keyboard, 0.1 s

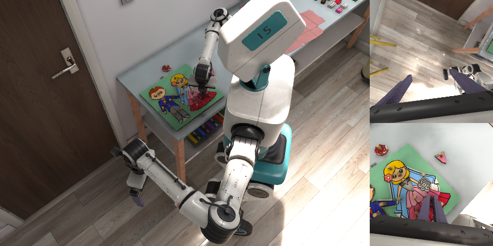R 69 1259 1015, 6 94 33, 99 0 -16, 10. L -156 1038 410, 0 100 0, 28 0 96, 128. Base. Camera 1304, -2 84 54, 100 2 0

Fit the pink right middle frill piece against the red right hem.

R> f3 x10
